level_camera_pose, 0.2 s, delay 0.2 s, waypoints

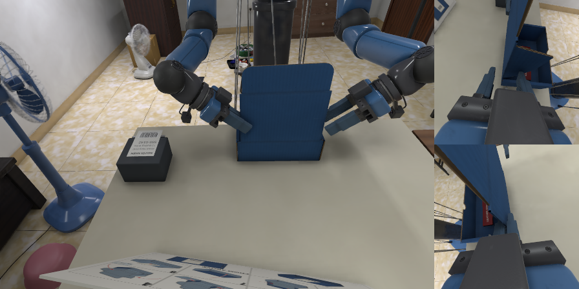R 41 394 523, 76 65 -4, -6 1 -100, 8. L 251 394 512, -76 64 6, 11 4 99, 49. Base. Camera 1323, -5 65 75, 100 8 0
R510598381576565496494501400008 L563598378424564506511504599049 B500500500

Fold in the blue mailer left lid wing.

R510599381577564495492501400006 L556598377423564506511504599018
